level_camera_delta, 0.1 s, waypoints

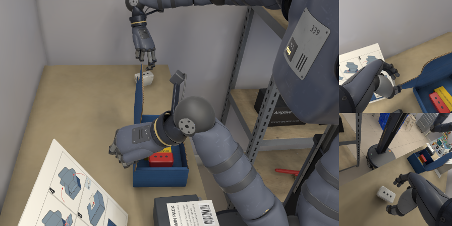R -46 618 1087, -10 99 13, 50 17 -85, 63, tips 15 8 124, 24 86 125, 7 87 126, -10 40 66, -22 39 60. L -40 518 499, -4 93 38, 99 0 10, 22, tips 15 -28 124, 24 -65 125, 6 -66 126, -10 -40 66, -21 -39 60. Base. Camera 723, 5 63 78, 100 -8 0

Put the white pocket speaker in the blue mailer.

R499507500501500501501t500500500i500500500m500500500r500500499l500500500 L501499499500502500501t500500500i500500500m500500500r499500500l500500500 B500500500
